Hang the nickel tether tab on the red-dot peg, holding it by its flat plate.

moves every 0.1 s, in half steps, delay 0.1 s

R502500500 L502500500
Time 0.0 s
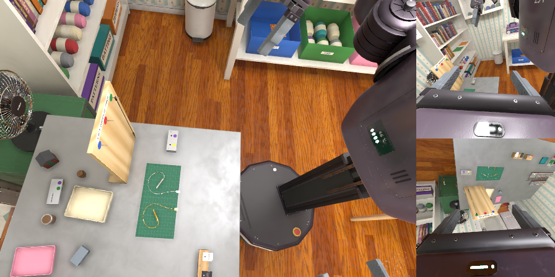C568 R531595343456582463521470407110e602575418 L564600238479525595594533512110e650616170

B498505506
B493516520
R507496496 L507498496 B487530537
B483538548
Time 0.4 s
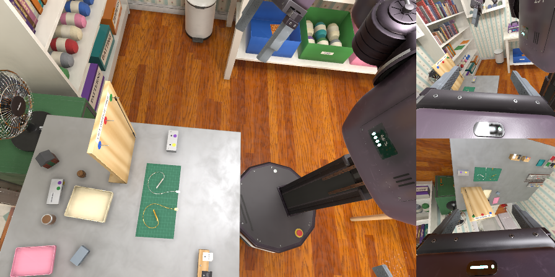C568 R530595337458582461525469408110e600575415 L568600233475525594593533516110e655615168

B483539549
B486533540
B492521524
hold
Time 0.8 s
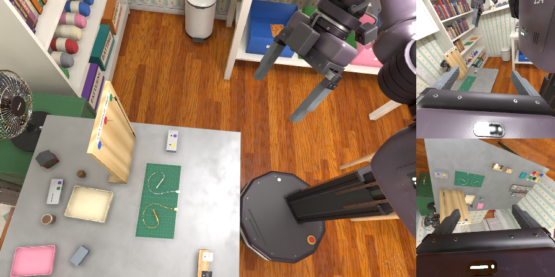C568 R540594305463582457538471412110e595576396 L591600207463524590590533529110e683616160

hold
hold
hold
hold
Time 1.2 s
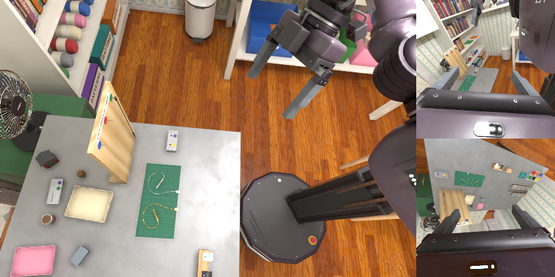C568 R537595309464582456537469413110e595575394 L588600212463525589590533528110e686615158

hold
hold
hold
hold
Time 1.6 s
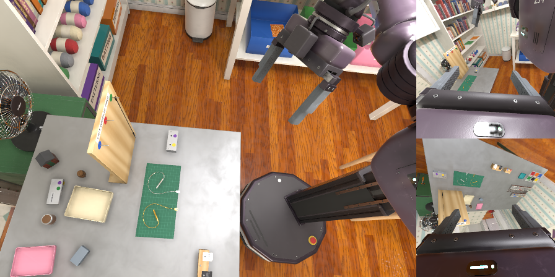C568 R539594306463582456538470412110e594575394 L590600209462524589590533529110e686616159

R491506502500502500460
R485512494501502502460
R473526485503504503460
R462540478503506503500
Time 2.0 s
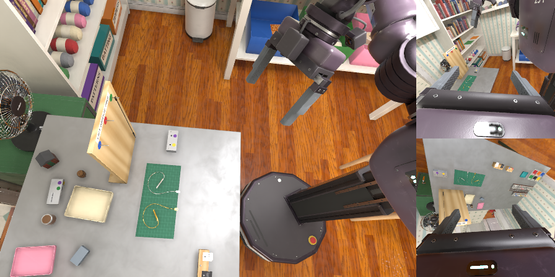C568 R535597306462582457537471412110e592575393 L589600210463525589590533528110e686615159

R450556476505508505500
R444570476504512507460
R446578477504512507460e447508481
R450582478506512508460
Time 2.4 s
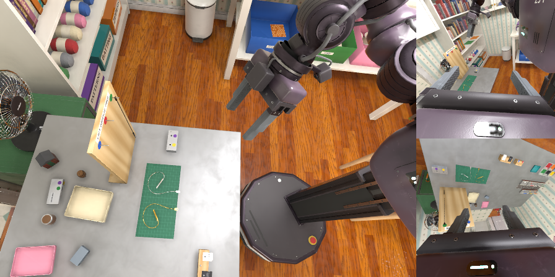C568 R524611300457582463531475408063e582576391 L589600209463525589590533529110e686616159

R454586478506512508470
R457588481506512508500
R459588482506512508500
R461590482506510508500
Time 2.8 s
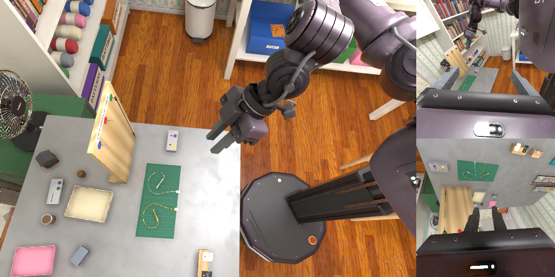C568 R513630295450582471524481405026e568583386 L589600210463525589590533529110e686616159

R465592483506510508500
R466592486506512508500
R468594486504512507500e476546472
R470594487504512507500e484552473
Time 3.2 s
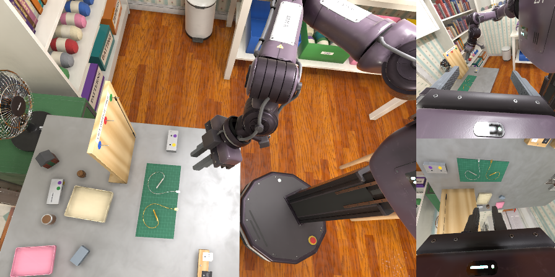C568 R505651291444580479517487402026e560595379 L589600210463525589590533529110e686616159

R470594489506512508500
R472596489507512506500
R474596489506510508500
R478596490506510508500
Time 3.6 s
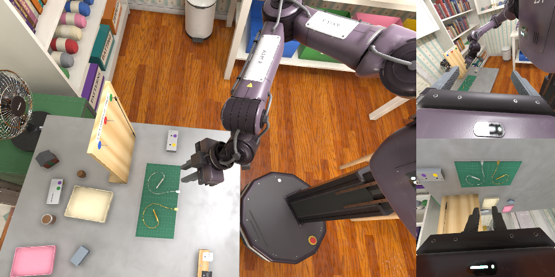C568 R498672288439579488509492401026e557607373 L589600210463525589590533529110e686616159

R479596493506512508500
R481594493504510507500
R485588494504510507500
R486576497504508507500
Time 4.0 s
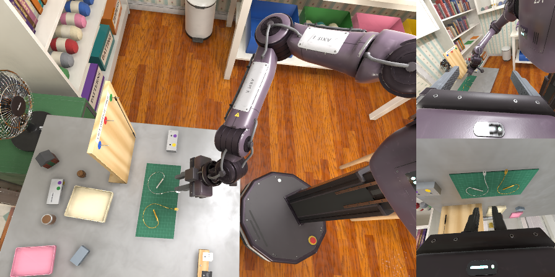C568 R493694286435576497501497400026e556617367 L589600209463525589590533529110e686616159

R492564498503506505500
R494552501503506505500
R496536501
R500522500501502502500
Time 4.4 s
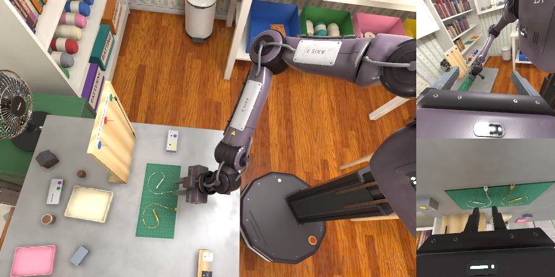C568 R491708286432574503495500400026e554623359 L589600209463525589590533529110e686616159

R502512500
R502506500
hold
hold
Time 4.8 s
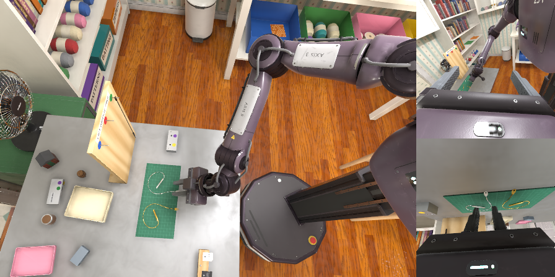C568 R491711285432573504495500400026e553624357 L589600209463525589590533529110e686616159

hold
hold
R501498502
hold
R503498503
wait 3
R500506498500500500491
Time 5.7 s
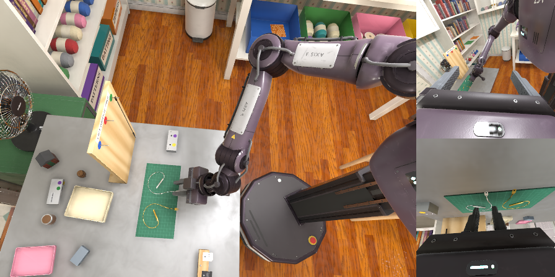C568 R491710286432573504495500400026e553624358 L589600209463525589590533529110e686616159

R500516498
R501524496
R501526496
R503524497
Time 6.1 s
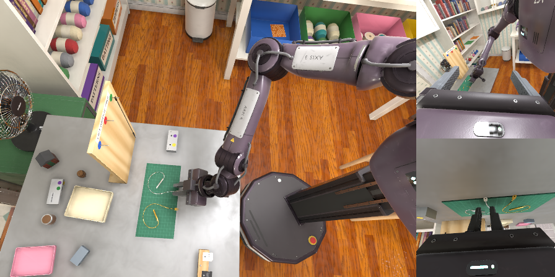C568 R491715285432573504495500400017e553625356 L589600209463525589590533529110e686616159

R502518500
R502510500
R501504502500502500500
R501504502500502500483
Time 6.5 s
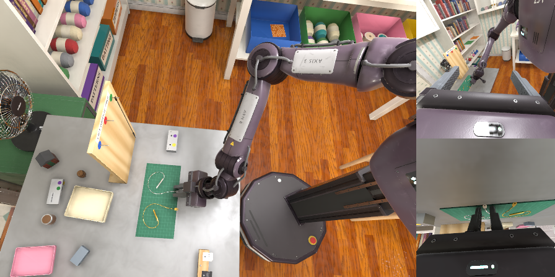C568 R491718284432573504494500400017e553627353 L590600209463525589590533529110e686616159

hold
hold
hold
hold
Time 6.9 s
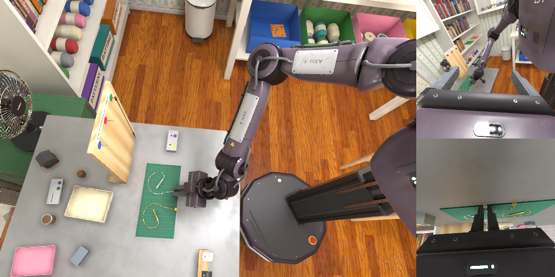C568 R491718284432573504494500400007e553627353 L590600209463524589590533529110e686616159

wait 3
R501498504498500500500
R499488504496502501500
R495470505491508502500
R494454507485516503500
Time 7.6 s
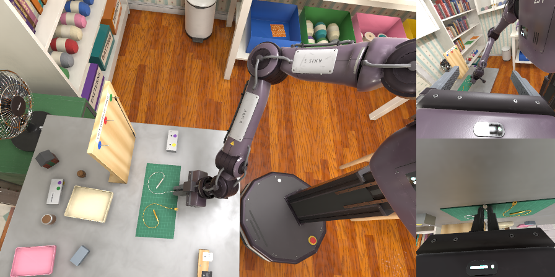C568 R491717285432573504493498400007e553627354 L589600209463525589590533529110e686616159

R493440511476524505500
R490428514469532507500
R488414514463540508500
R486404515457546508500
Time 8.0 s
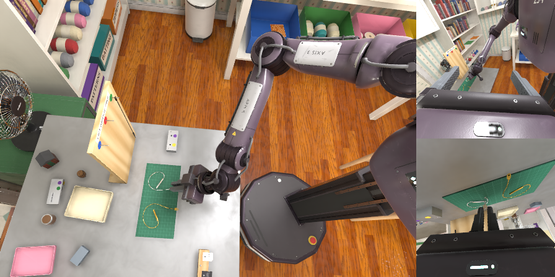C568 R489704286430571503476481405007e556624360 L590600209463525589590533529110e686616159

R486400515453548509500
R486398515451548509500
R486398515449548508500
R486398515448548510500
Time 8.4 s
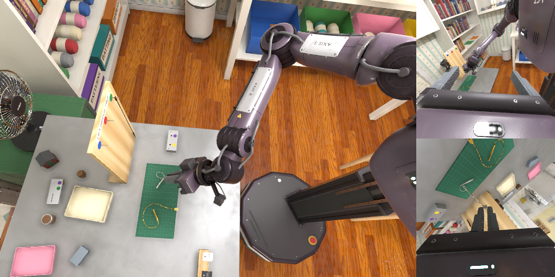C568 R486682289427569504448448432007e563625367 L589600209463525589590533529110e686616159

R486398515448548510500
R484398517448546510500
R482404522448546510500
R482412524448548510500
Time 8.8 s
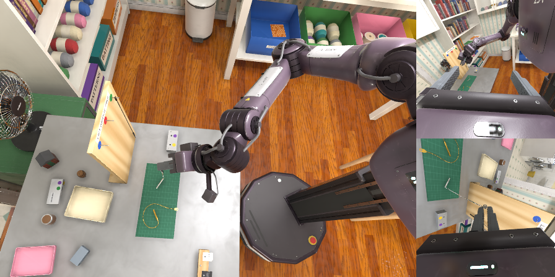C568 R483660293424565504435426480007e574636364 L589600210463525589590533529110e686616159

R482426524447546508500
R482440524447544508500
R484458525447544508500
R483472527447544508500
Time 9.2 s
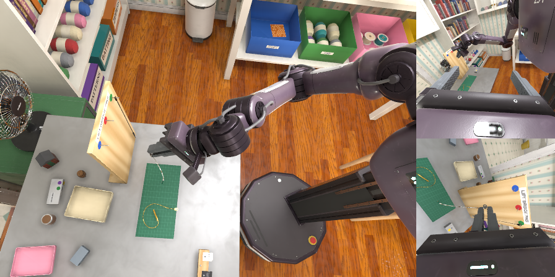C568 R478644298422563504442426534007e580647352 L589600209463525589590533529110e686616159

R483486529445544505500
R481496528445544505500
R481502526445542505500
R479504526448542504500
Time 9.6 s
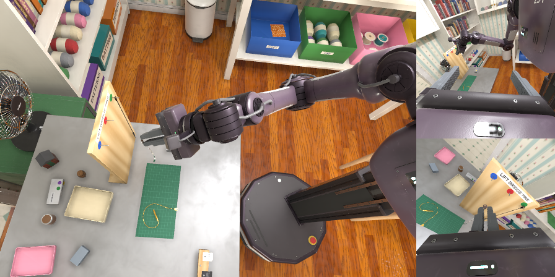C568 R474641303422562505464449578007e582650347 L589600209463525589590533529110e686616159

R479504526450540502500
R478502523454536503500
R478502521462530503500
R478500521472522504500
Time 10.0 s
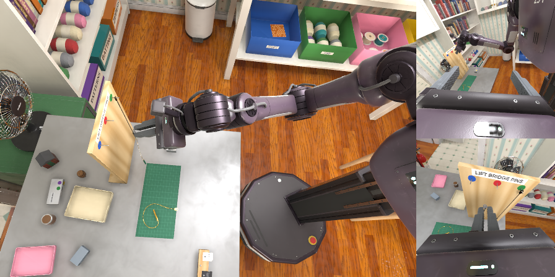C568 R469642309422562504493484598007e583653339 L589600209463525589590533529110e686616159

R481500518481514502500
R484500517489510502500
R487502513
R489500512
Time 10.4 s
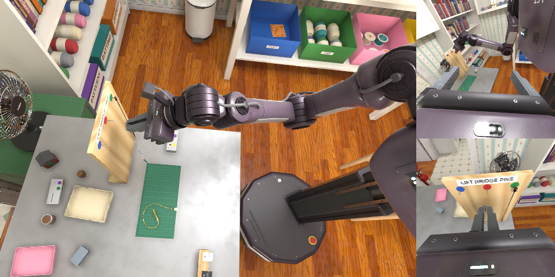C568 R464642312422562505506500600007e581654334 L589600209463525589590533529110e686616159

R492500508
R493500504
hold
R500498502
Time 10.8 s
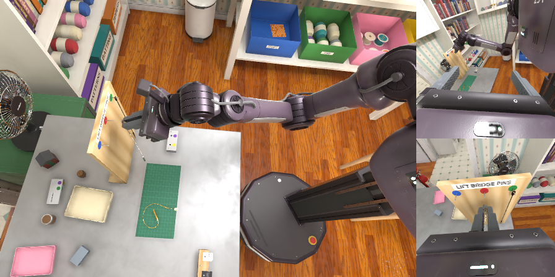C568 R461642314421562505506500600007e580654333 L589600209463525589590533529110e686616159

R500498502
hold
hold
hold
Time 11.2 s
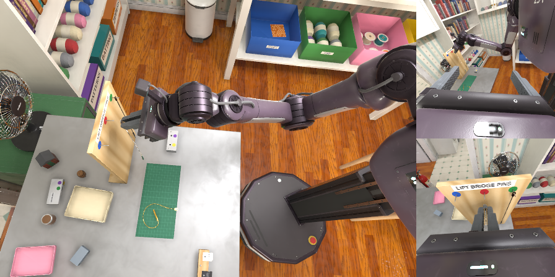C568 R461642314421562505506500600007e580654333 L589600209463525589590533529110e686616159

hold
hold
hold
hold
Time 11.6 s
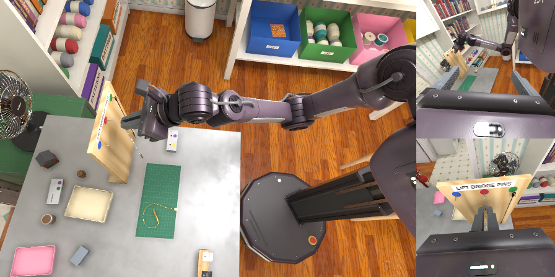C568 R461642314421562505506500600007e580654333 L589600209463525589590533529110e686616159

hold
hold
hold
hold
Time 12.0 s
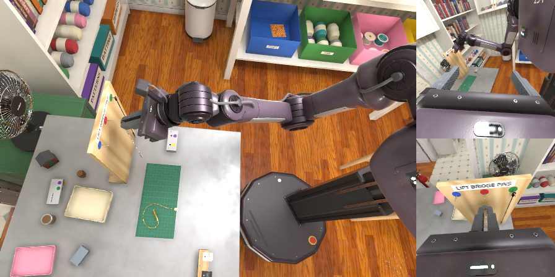C568 R461642314421562505506500600007e580654333 L589600209463525589590533529110e686616159

hold
hold
hold
hold
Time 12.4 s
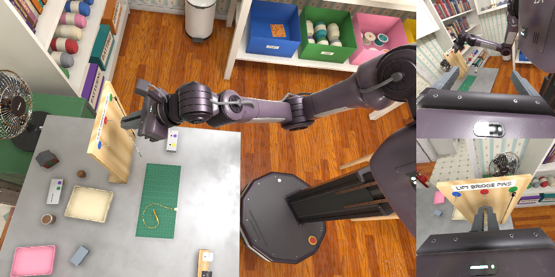C568 R461642314421562505506500600007e580654333 L589600209463525589590533529110e686616159

hold
hold
hold
R499500504
R495500503
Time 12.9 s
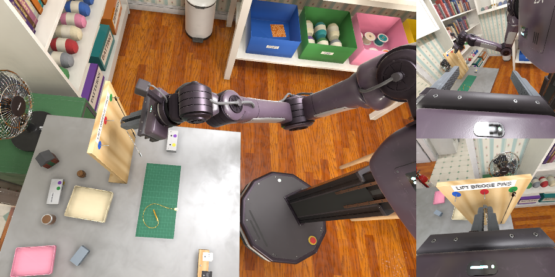C568 R461642314421562505506500600007e580654333 L589600209463525589590533529110e686616159

R491500504
R489500503
R491502502
R493500502
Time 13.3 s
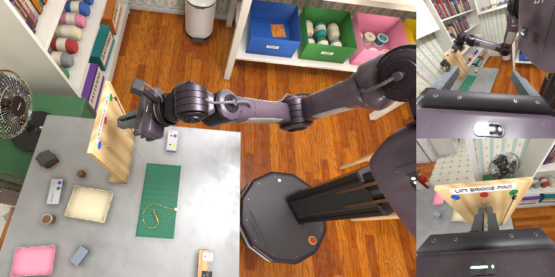C568 R458643314421562505506500600007e578653332 L589600209463525589590533529110e686616159

hold
hold
hold
hold
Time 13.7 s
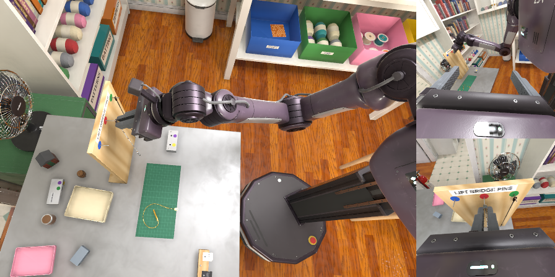C568 R458643314421562505506500600007e577653331 L589600209463525589590533529110e686616159

hold
hold
hold
hold
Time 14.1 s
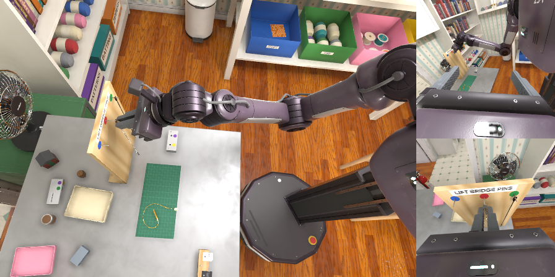C568 R458643314421562505506500600007e578653331 L589600209463525589590533529110e686616159

hold
hold
R500500500
R498500501
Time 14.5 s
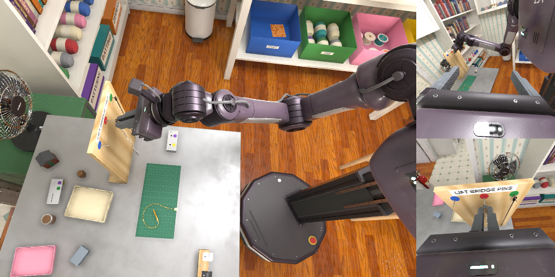C568 R458643314421562505506500600007e578653331 L589600209463525589590533529110e686616159

R495500503
R495500503
R494500501
R493500502
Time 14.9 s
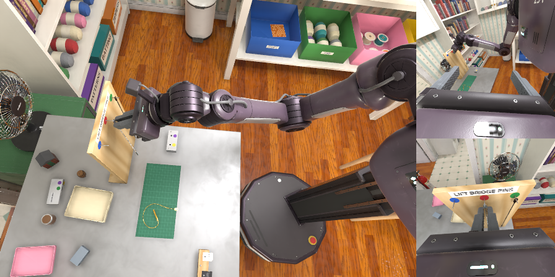C568 R456643314421562505506500600007e577653331 L589600209463525589590533529110e686616159

R493500502
R493500502
R493498502
hold
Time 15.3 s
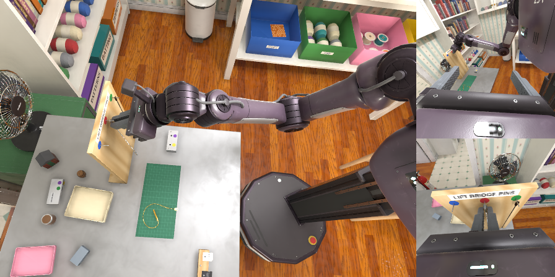C568 R454644314421562505506500600007e575652331 L589600209463525589590533529110e686616159

hold
hold
hold
hold
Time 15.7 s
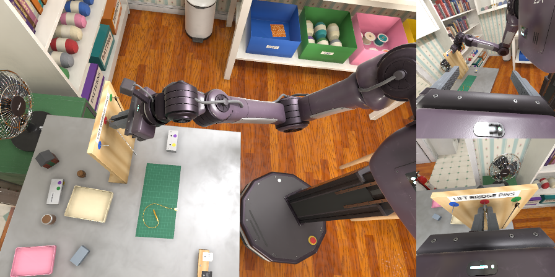C568 R454643314421562505506500600007e575652330 L589600209463525589590533529110e686616159

hold
hold
hold
hold
